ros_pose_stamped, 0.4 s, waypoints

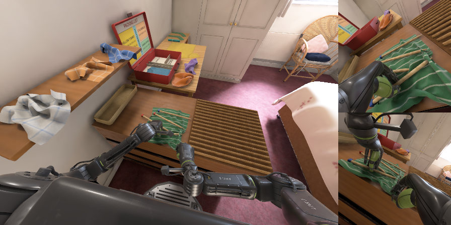R 335 18 711, 29 28 -91, 95 2 31, 0, tips 15 45 122, 21 56 125, 4 56 124, -13 52 122, -28 54 109. L 424 143 708, 4 -7 -100, -100 -8 -4, 7, tips 16 -34 125, 21 -56 126, 4 -55 126, -13 -53 122, -28 -51 110. Base. Head 12 50. Camera 96 16 1315, 63 13 -77, 21 -98 0
right_pose: {position: {x: 0.3347, y: 0.0183, z: 0.7106}, orientation: {x: 0.670, y: 0.713, z: 0.206, w: 0.012}}
right_gripper: {position: 0.0000}
right_thumb: {thumb_x: 0.0148, thumb_y: 0.0451, thumb_z: 0.1222}
right_index: {index_x: 0.0206, index_y: 0.0558, index_z: 0.1248}
right_middle: {middle_x: 0.0041, middle_y: 0.0559, middle_z: 0.1240}
right_ring: {ring_x: -0.0126, ring_y: 0.0517, ring_z: 0.1219}
right_little: {little_x: -0.0279, little_y: 0.0539, little_z: 0.1092}
left_pose: {position: {x: 0.4240, y: 0.1428, z: 0.7081}, orientation: {x: 0.733, y: -0.680, z: 0.038, w: 0.010}}
left_gripper: {position: 0.0069}
left_thumb: {thumb_x: 0.0156, thumb_y: -0.0337, thumb_z: 0.1251}
left_index: {index_x: 0.0210, index_y: -0.0561, index_z: 0.1259}
left_middle: {middle_x: 0.0044, middle_y: -0.0551, middle_z: 0.1257}
left_ring: {ring_x: -0.0131, ring_y: -0.0530, ring_z: 0.1220}
left_little: {little_x: -0.0280, little_y: -0.0509, little_z: 0.1095}
base: {forward: 0.0000, left: 0.0000, turn_left: 0.000}
head: {pan: 0.208, tilt: 0.872}

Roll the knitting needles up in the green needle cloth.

right_pose: {position: {x: 0.3346, y: 0.0183, z: 0.7106}, orientation: {x: 0.670, y: 0.713, z: 0.206, w: 0.012}}
right_thumb: {thumb_x: 0.0170, thumb_y: 0.0551, thumb_z: 0.1182}
right_index: {index_x: 0.0201, index_y: 0.0475, index_z: 0.1217}
right_middle: {middle_x: 0.0042, middle_y: 0.0542, middle_z: 0.1233}
right_little: {little_x: -0.0278, little_y: 0.0539, little_z: 0.1092}
left_pose: {position: {x: 0.4231, y: 0.1563, z: 0.7126}, orientation: {x: 0.733, y: -0.679, z: 0.038, w: 0.010}}
left_gripper: {position: 0.0000}
left_thumb: {thumb_x: 0.0159, thumb_y: -0.0487, thumb_z: 0.1205}
left_index: {index_x: 0.0204, index_y: -0.0482, index_z: 0.1231}
left_middle: {middle_x: 0.0046, middle_y: -0.0511, middle_z: 0.1240}
left_ring: {ring_x: -0.0127, ring_y: -0.0507, ring_z: 0.1211}
left_little: {little_x: -0.0275, little_y: -0.0513, little_z: 0.1095}
base: {forward: 0.0001, left: 0.0000, turn_left: 0.000}
head: {pan: 0.206, tilt: 0.872}
